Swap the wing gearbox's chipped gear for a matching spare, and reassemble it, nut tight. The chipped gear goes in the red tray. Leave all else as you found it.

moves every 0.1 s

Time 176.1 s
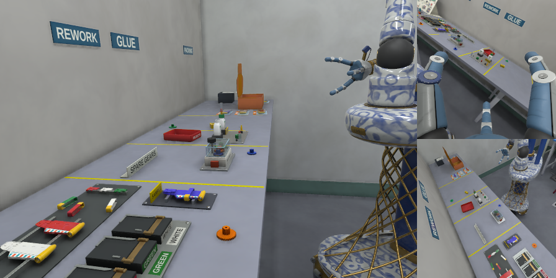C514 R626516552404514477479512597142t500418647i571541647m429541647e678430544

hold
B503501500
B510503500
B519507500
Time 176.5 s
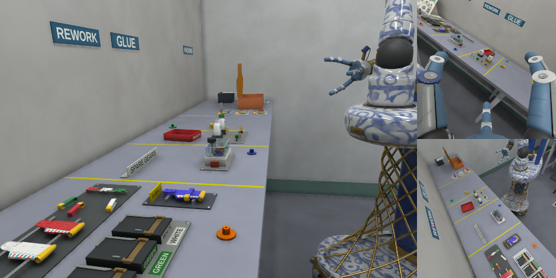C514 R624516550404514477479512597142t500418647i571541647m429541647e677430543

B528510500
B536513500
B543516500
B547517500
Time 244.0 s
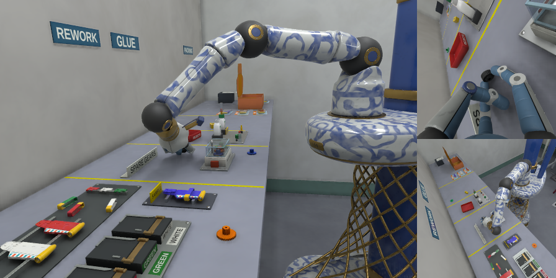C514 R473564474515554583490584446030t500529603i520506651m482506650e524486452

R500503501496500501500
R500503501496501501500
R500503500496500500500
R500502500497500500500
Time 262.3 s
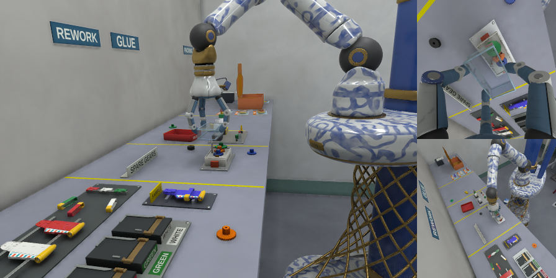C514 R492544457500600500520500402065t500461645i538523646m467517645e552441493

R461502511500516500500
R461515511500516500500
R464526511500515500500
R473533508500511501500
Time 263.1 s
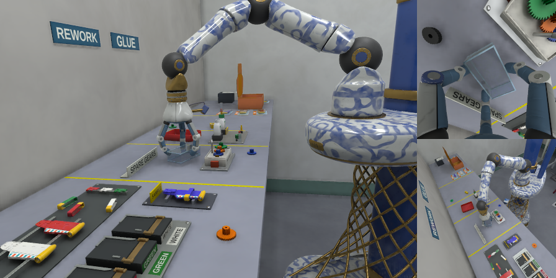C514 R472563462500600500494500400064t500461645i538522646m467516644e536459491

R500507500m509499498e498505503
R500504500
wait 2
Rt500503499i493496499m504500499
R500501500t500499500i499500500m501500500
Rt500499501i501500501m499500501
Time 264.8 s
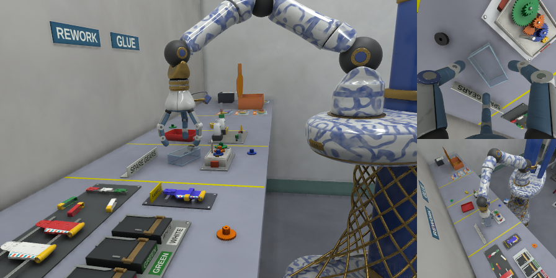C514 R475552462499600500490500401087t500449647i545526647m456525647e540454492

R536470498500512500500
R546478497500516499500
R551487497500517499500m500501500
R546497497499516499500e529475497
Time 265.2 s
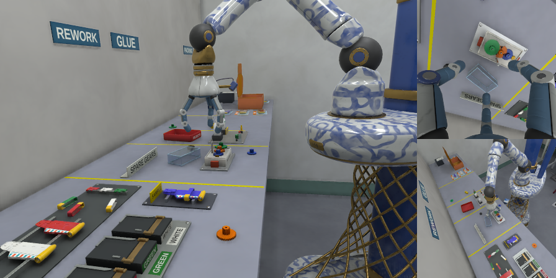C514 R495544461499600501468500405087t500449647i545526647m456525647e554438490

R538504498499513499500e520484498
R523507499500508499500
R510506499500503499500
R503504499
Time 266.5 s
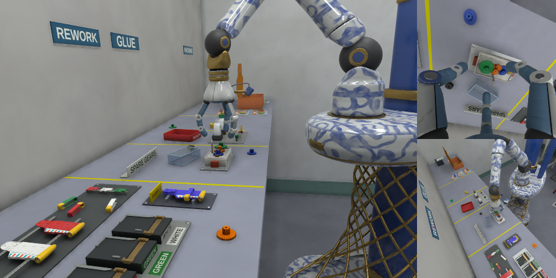C514 R504549460500600500458500409072t500456644i539522645m462522645e558434489

R500508500t500511491i490494491m510494490
R500509500t500512490i489494489m511494490
R501509500t500511492i490494491m510494492
R501509500i491495495m509495495
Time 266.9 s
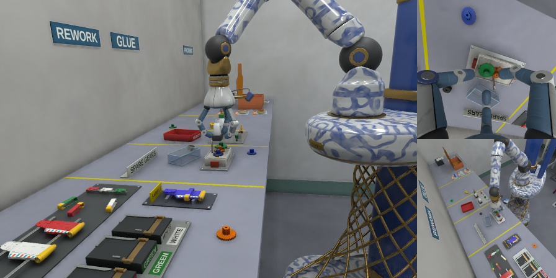C514 R504553460500600500458500409046t500469634i527516634m473516635e556436489

R500509499i492495498m508495498
R500508500t500502499i490494499m510494499
R500507500t500503500i495497500m505497500
R500505500t500505500i496498500m504498500
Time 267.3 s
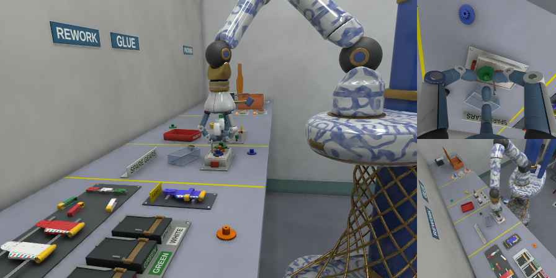C514 R504557460500600500458500409028t500474633i517510633m483510633e554437489

R500504500t500506500i497498500m503499500
R500504500
R500504500t500504500i498499500
R500503500t500504500
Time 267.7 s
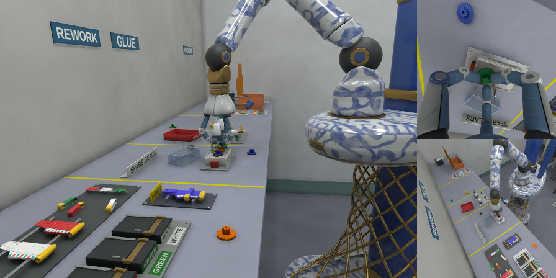C514 R504558460500600500458500409020t500480633i515508633m485509633e553438489

R501503500t500500499i498499499m501499499
R501504500t500502498i496498497m504497497
R500504500t500501500i499500500m501499500
R500504500t500503500i498499499m503498499
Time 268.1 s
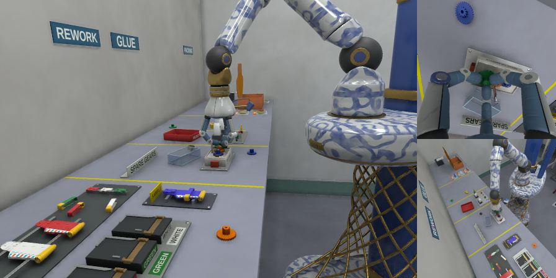C514 R504560460500600500458500409016t500482632i513507631m488507631e552439489

R500503500t500504499i496498498m504498498
Rt500501501i502501501m498501501
Rt500500501
R500500500m496502502
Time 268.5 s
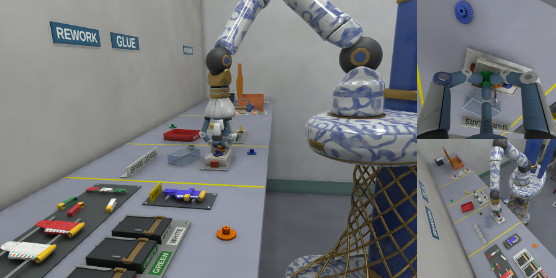C514 R504561460500600500458500409015t500484632i513508632m487508632e552439489

hold
Rt500503500i498499500m502499500
Rt500505500i496498500m504498500
Rt500505500
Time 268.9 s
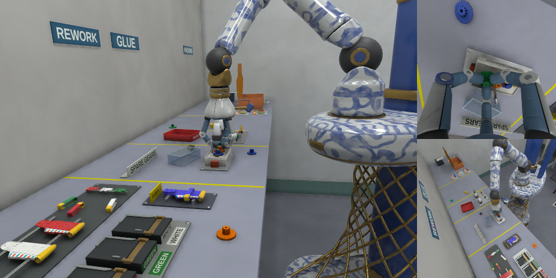C514 R504561460500600500458500409011t500487633i512507632m488507632e552439489

Rt500505500i496498500m504498500
Rt500499500i496497500m504498500
Rt500499500i496497500m499500500
Rt500502499i498498498m503498498
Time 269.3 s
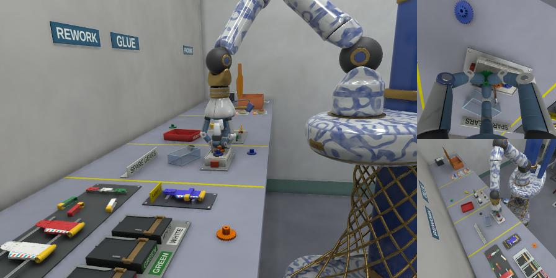C514 R504561460500600500458500409008t500487633i509505633m489506633e552439489

Rt500506496i495498495m506497495
hold
Rt500505497
Ri496497497m505496496
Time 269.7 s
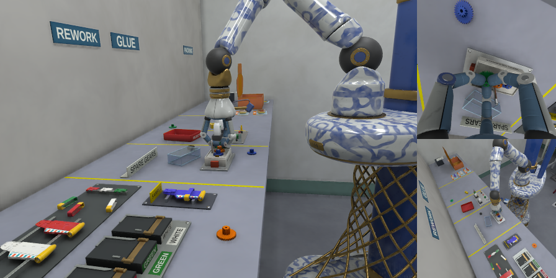C514 R504561460500600500458500409006t500489632i509506631m490506632e552439489

hold
hold
R500493500
R500487500i495497496m506496496
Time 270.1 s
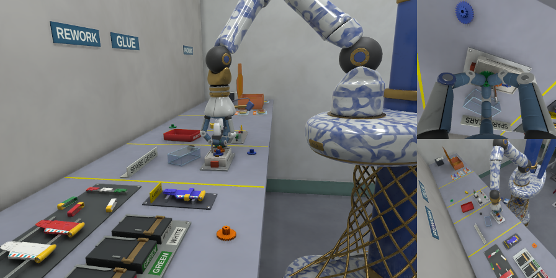C514 R504559460500600500458500409006t500489632i509505631m490505632e552439489

R500484501
R500485505500498500500t500505497
R501489516500494500500
R502496529500489500500m507496496
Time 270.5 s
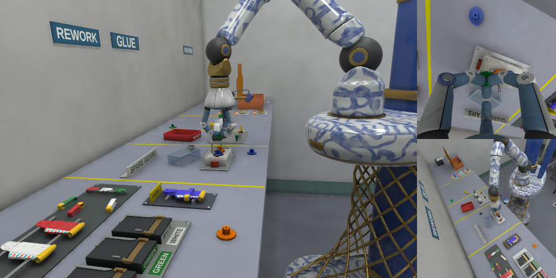C514 R504554465500600500464500407006t500489632i509505631m490505632e557436491

R502506538500485500500i494497496
R502516541500484500500m507496495e502512529
R502526535500486500500t500506496i493496495m508495494
R501532525501490500500
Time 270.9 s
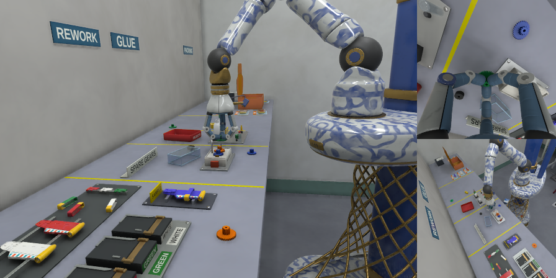C514 R505562481500600499485499401005t500490632i509505631m491505632e558440502

R500528512501495500500
R500520504
R501513501
R501508500
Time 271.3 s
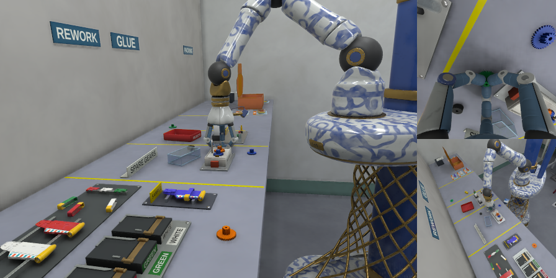C514 R505570483500600500488500401005t500490632i509505631m491505632e553446504

R500504500
R500501500
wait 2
R500501500t500503499i496498498m504497498
Rt500499500i499500500m501500500
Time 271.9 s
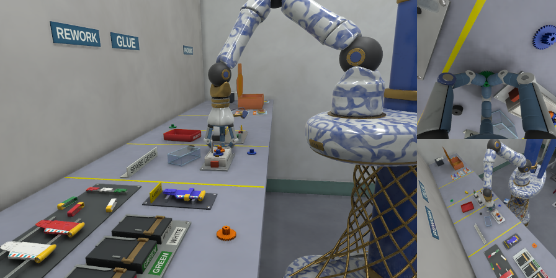C514 R505571483500600500488500401005t500490632i509505631m491505632e552446504

Ri501500500m499500500
R500500500t500498500i502501500m498501500
Rt500498500i502501500m498501500
R500499500t500497500i503502500m497502500
R500494500t500497500i503502500m497502500
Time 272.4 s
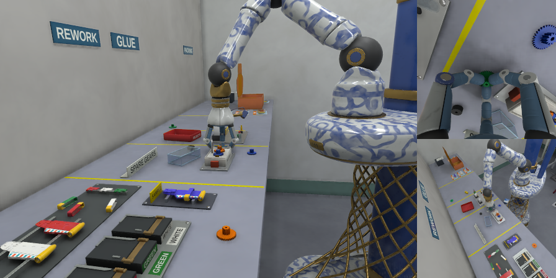C514 R505571483500600500488500401010t500487632i511507632m489506632e553446504

R500487500500499500500t500497500i502501500
R500475496500498500500
R499465490500497500500t500499501i501500501m499500501
R498462479500494500500
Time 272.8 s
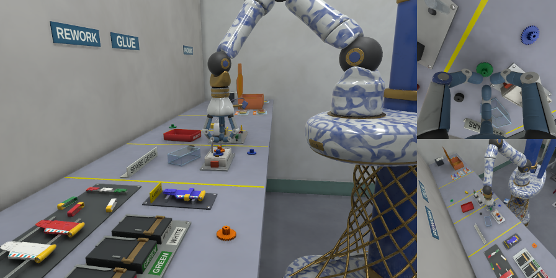C514 R505560481500600500490500400016t500484632i513508632m486508632e558440502

R497465467500490500500
R496474457500486499500e500494487
R495484453500485499500
R496496458499487500500
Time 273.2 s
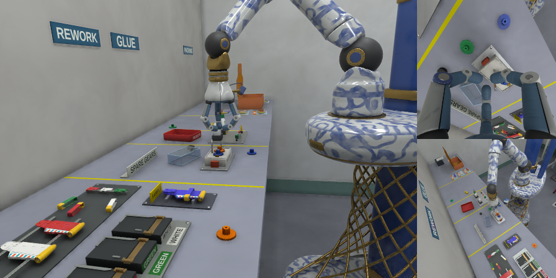C514 R503549464500600501509501400017t500484633i514508632m485508633e558437496

R497503467499489500500
R498505481
R499506492500498500500
hold
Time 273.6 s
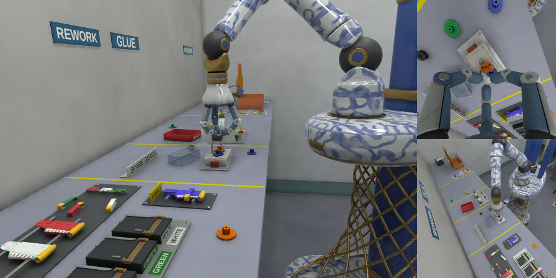C514 R502551455500600500519500402017t500484633i514508632m485508633e554439492

hold
R500500501
hold
hold
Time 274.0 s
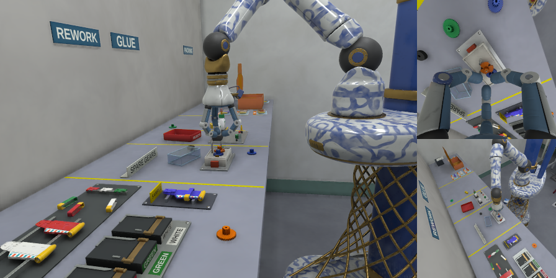C514 R502551455500600500519500402017t500484633i514508632m485508633e554439492

R500505500
R500511500
R500516501
R501518501
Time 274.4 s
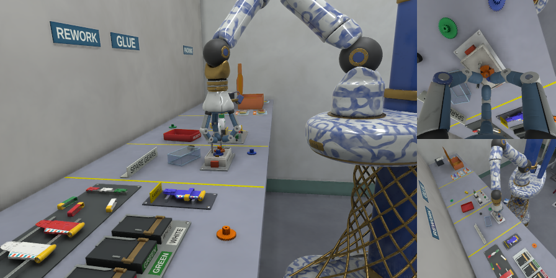C514 R502556455500600500519500402017t500484633i514508632m485508633e552441492

R501516500
R500512500500499500500
R500509500
R500506500t500499500
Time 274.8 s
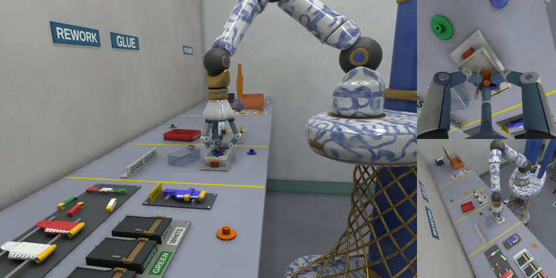C514 R502561455500600500520500402017t500484633i514508632m485508633e549444492

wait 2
R500500500
hold
Rt500503500i498499500m503499500
Rt500505500i496498500m505498500
Rt500505500
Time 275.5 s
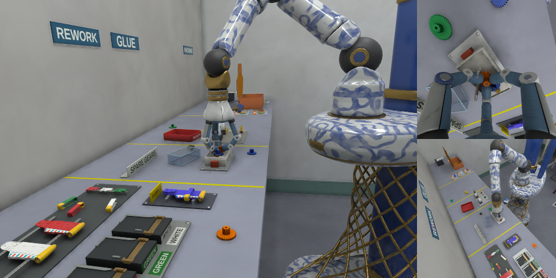C514 R502562455500600500520500402012t500486633i512507633m488507633e548444492

Rt500505500i496498500m505497500
Rt500505500i496498500m505497500
Rt500501499i498499499m502499499
Rt500502497i495497496m505497496
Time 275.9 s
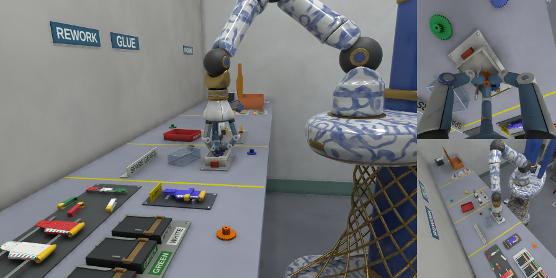C514 R502562455500600500520500402007t500489634i510506634m490506634e548444492

Rt500505495i492495493m508495493
Ri491495493m508495493
Ri492496494
hold
hold
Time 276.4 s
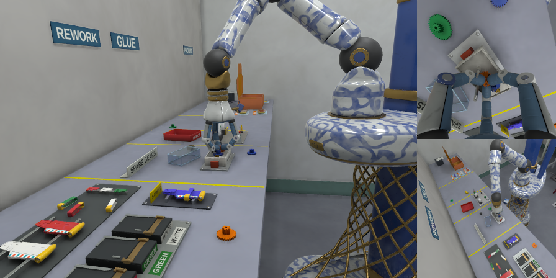C514 R502562455500600500520500402005t500489632i510505632m491505632e548444492

R500494501
R500487501
R499479503
R497475507500499500500
